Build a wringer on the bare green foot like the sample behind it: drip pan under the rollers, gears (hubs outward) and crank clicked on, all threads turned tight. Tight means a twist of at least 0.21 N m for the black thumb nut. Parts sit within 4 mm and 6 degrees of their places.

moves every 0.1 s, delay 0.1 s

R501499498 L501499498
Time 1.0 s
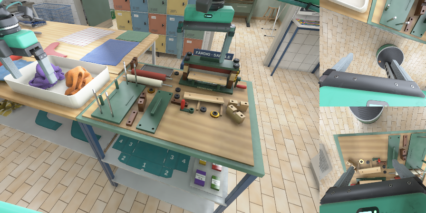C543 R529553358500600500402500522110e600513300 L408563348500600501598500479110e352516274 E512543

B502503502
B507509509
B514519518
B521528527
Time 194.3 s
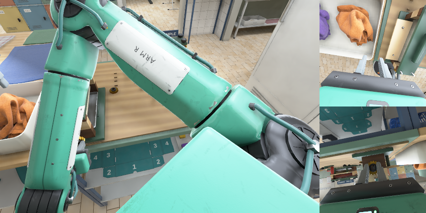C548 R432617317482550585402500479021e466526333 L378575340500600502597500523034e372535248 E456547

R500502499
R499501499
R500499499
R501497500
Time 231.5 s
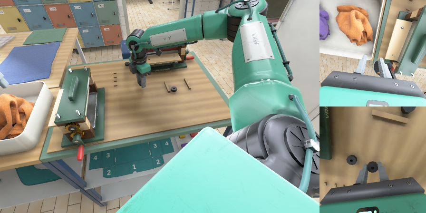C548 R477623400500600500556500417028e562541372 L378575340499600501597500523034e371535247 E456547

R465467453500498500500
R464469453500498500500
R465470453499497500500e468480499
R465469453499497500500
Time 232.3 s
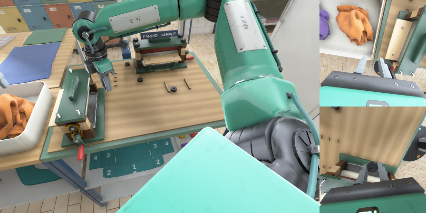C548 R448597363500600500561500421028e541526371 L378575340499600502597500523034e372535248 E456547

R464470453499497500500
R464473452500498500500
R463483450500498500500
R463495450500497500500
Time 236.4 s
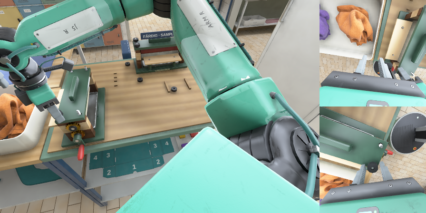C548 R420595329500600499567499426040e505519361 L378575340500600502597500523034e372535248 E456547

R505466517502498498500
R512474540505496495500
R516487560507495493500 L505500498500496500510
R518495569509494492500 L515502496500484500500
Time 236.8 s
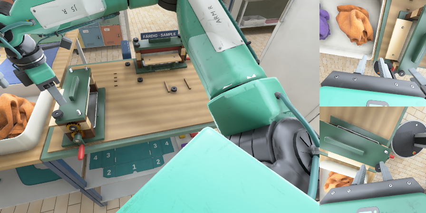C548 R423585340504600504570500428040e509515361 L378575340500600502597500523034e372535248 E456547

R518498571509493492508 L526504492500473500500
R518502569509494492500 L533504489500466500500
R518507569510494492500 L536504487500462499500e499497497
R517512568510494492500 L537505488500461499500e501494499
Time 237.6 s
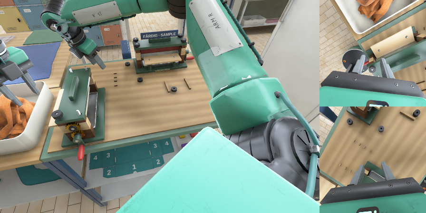C548 R438593397523593530581499441048e516521366 L404580332499600501537499593044e371533245 E456547

R514532562510494494500 L536506488501462499500
R513532561510494495500e493534508 L531504489500465499500e506494505
R513532560510494495500e493536508 L524503491500473499500e507493505
R514533560510494496500 L514501495500485500500
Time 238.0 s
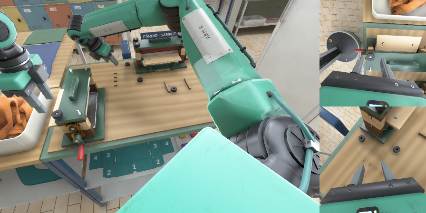C548 R443604420527587542585499447048e514531369 L416582329499600502490498600044e373531247 E456547

R512530557510494496500e490538504
R510526550509495496500e488538502
R508521539507496497500 L499499498
R504510519
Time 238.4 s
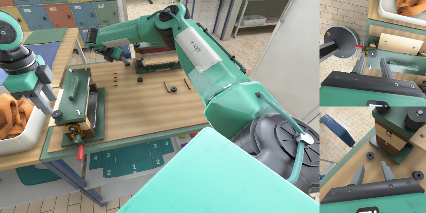C548 R449618446529578555589499454048e511545370 L420583328499600501477498597044e373529247 E456547

R501502504
hold
hold
hold
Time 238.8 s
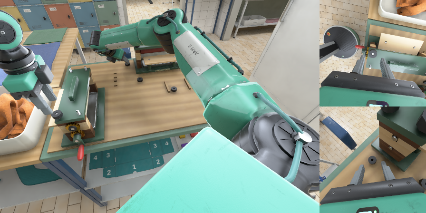C548 R450620449529577557590500456048e510548371 L420583328499600501478498597044e373529247 E456547

hold
R499499498 L499500498
hold
L499499498
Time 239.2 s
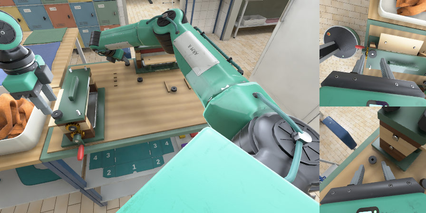C548 R450620449528577557590500456048e510548370 L420583328499600501478499597044e373529247 E456547

hold
hold
R505509507
R508518514
R509521516
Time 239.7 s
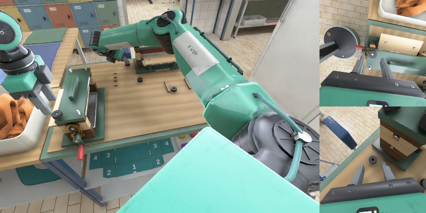C548 R450621450528577557590500456048e510550371 L419583328499600501478498597044e373529247 E456547

R506516513501499500500
R504509507
R503503502
hold
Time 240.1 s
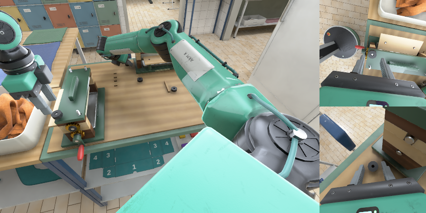C548 R453629456528577558590500456048e508556370 L419583328499600501478499597044e373529246 E456547

hold
R501499498500500500460
R501499498500500500460
R500499498500500500464
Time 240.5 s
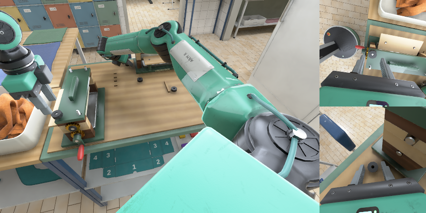C548 R453629456528577558590500456036e508556370 L419583328499600501478498597044e373529247 E456547

R500498498
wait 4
R501497499
hold
R501497498
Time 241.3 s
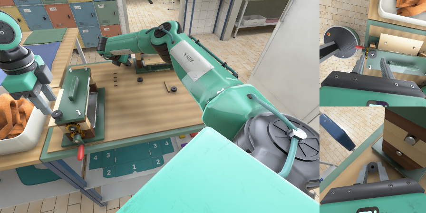C548 R453629456528577558590500456028e508556370 L419583328499600501478499597044e373529247 E456547

hold
R501498498
R500495497500499500500 L500501498
R496480493500495500500 L500510499
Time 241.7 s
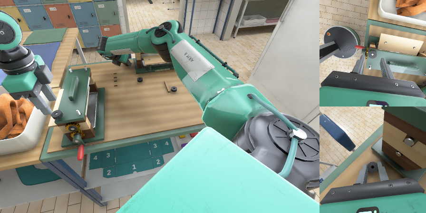C548 R454629456528577558590500456028e508556370 L419583328499600501478499597044e373529247 E456547

R491464487500488500500 L500520499
R481460475500475500500 L500526498
R472466464500463500500 L501524498
R467469457500457500500e536474504 L501515498
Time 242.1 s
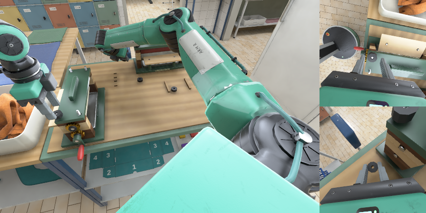C548 R449618451517577562597500474028e517546372 L419590328499600501478499597044e372533247 E456547

R465470455500455500500e533479502 L500505499500500500460
R465471454500455500500e529483500 L500499499500500500460
R465471452500455501500 L500499499500500500469
R466471452500455501500 L500499499
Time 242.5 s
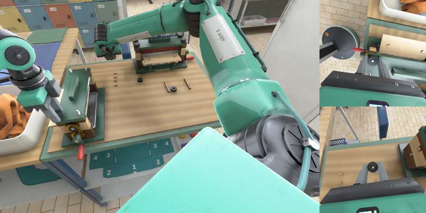C548 R435606434478577560594499535028e532536373 L419594328499600501477499597029e372535248 E456547

R467471452500455500500
R467470451500455500500
R468472449500455500500
R470476449500456500500
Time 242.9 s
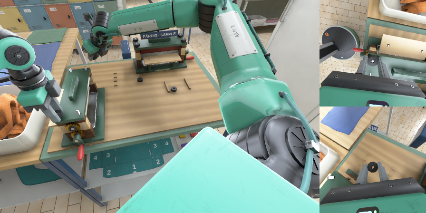C548 R423596417449577539560499580028e539534373 L419594328499600501477499597029e372535248 E456547

R471480451499457500500
R475490454499460500500
R480499462499468501500
R489502478500481501500
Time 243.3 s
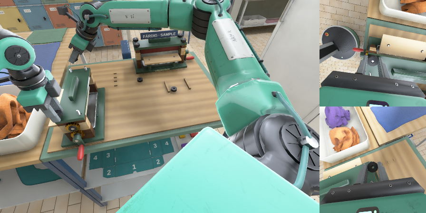C548 R409587395436577498496500600028e535541374 L419594328499600501478499597029e372535248 E456547

hold
R500499498
R501499498500500500500
hold
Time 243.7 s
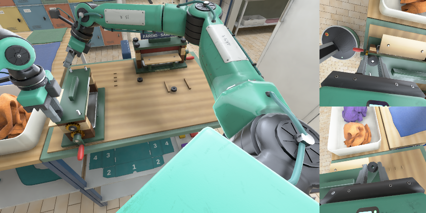C548 R406588389437577487479500598028e532544375 L419594328499600501477499597029e372535248 E456547

R500501499
R500503500
R500505499
R500505499
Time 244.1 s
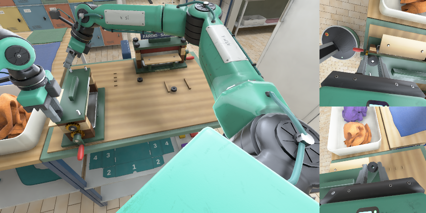C548 R406588389437577487479500598028e531544375 L419594328499600501477499597029e372535248 E456547

R500505498
R500504499
R500504499
R500504499e495502500
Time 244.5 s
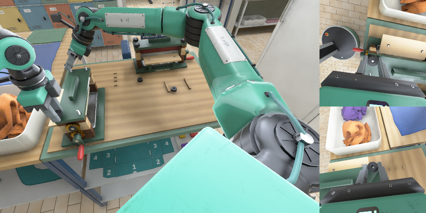C548 R406590389437577487479500598028e531546375 L419594328499600501478499597029e372535248 E456547

R501505498e496501500
R501505498e497502500
R501505499e497503500
R501505499
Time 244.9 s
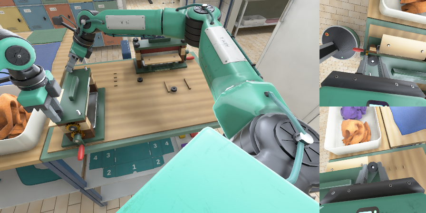C548 R406593390437577487479500598028e531546375 L420594328499600501478499597029e372535248 E456547

hold
hold
hold
R501499498500500500513
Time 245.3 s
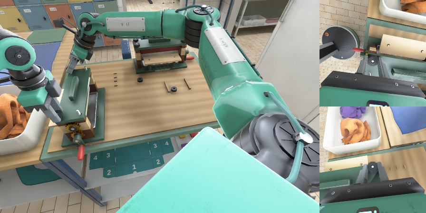C548 R406595390437577487479500598027e531546375 L420594328499600501478499597029e372535248 E456547

hold
hold
R500498499
R500498498501494498500
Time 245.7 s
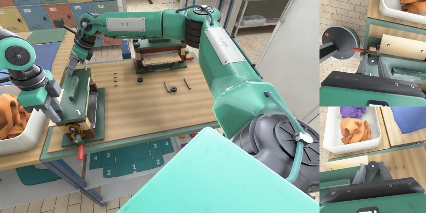C548 R407595389437577486479500598040e531547375 L419594328499600501477499597029e372535248 E456547

R500499496502482494500
R501501495504472491500
R502502494505465490500
R503501495507463490500
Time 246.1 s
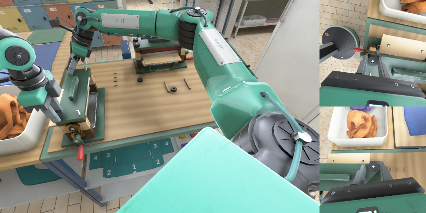C548 R407595389447581476458500591040e525548374 L419594328499600501478499597029e372535248 E456547

R503500496509462490500
R503500496511461491500
R503501496512461493500
R502501497513461495500
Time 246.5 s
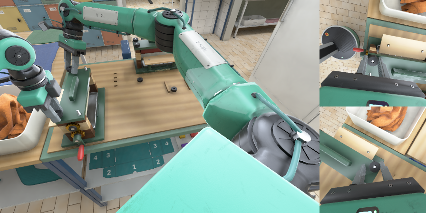C548 R408595388476590464417500556041e507547369 L420594328499600501477499597029e372535248 E456547

R502500499513462496500
R502500500514461498500
R501500500514461500500e482490489
R500500502514461502500
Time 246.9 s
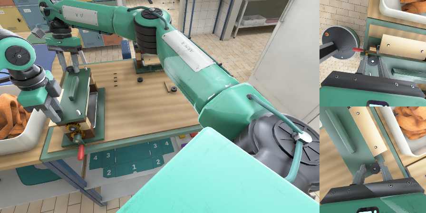C548 R409596388498596474400499504040e495545363 L420594328499600501478499597029e372535248 E456547

R499498502513462503500
R499499502512464505500
R498499502510467506500
R498499501507476505500
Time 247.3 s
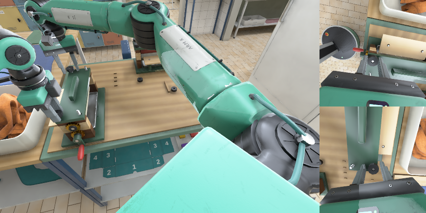C548 R408596389503600493413500451040e495541363 L420594328499600501478499597029e372535248 E456547

R499499499503488502500
R500499499501497501460
hold
R500499498500500500500
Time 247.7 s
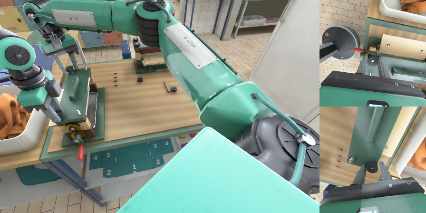C548 R407596390500600500426500433029e497540364 L420594328499600501478499597029e372535248 E456547

hold
hold
hold
R500499498500524500500 L500499499500524500500
R501499498500547500500 L500499499500549500500e499509502
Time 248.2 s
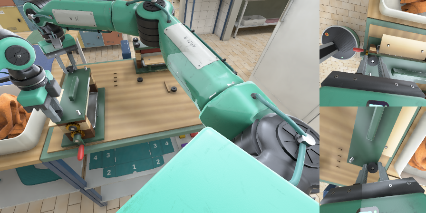C548 R407596390500600500426500433029e497540364 L420594328499600501477499597029e372535248 E456547

R501499498500558500500 L500499499500561500500
R501499498500558500500 L500499499500562500500e499507501
R501499498500560500500 L500499499500563501500
R501499498499560500500 L500499499500562501500
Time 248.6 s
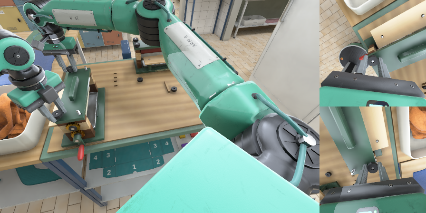C548 R407596390500600500400500500029e497539364 L420594328500600501551499586029e371538248 E456547

R501499498499559500500e494497497 L500499499500562501500
R501499498500559500500 L500499499500563501500
R501499498500559500500 L500499499500562501500e501506503
R501499498499559500500 L500499499500562501500
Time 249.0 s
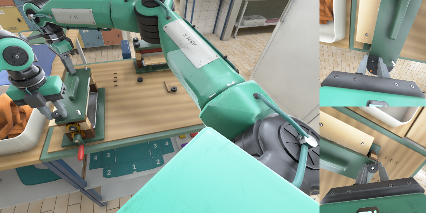C548 R407596390500600500434500575029e497537363 L420594328500600502599500514029e371542248 E456547

R501499498499560500500 L500499500500562502500
R501500498499559500500e494496496 L500499500500561502500e501505503
R501500498499559500500 L501499500501562502500
R501500498499559500500 L501499499501562501500
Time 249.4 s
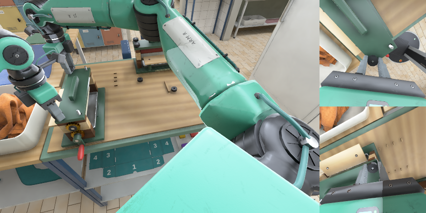C548 R407596390500600500512500599029e497534363 L419594328500600501574500433029e371544249 E456547

R501500498499560500500 L501499499501563501500e500505501
R501500498499560500500 L501499499501562501500
R501500498499559500500 L501499499501562501500
R501500498499558500500 L501499499501561501500e500505501
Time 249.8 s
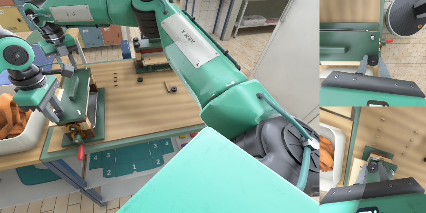C548 R407596390500600500583499556029e496532361 L419594328500600501494501400029e371546249 E456547

R501500498499560501500 L501499499501562501500
R501500498499560501500 L501499499501562501500e501503502
R501500498499559500500e493495494 L501499499500562501500
R501500498500559500500 L501499499500562500500
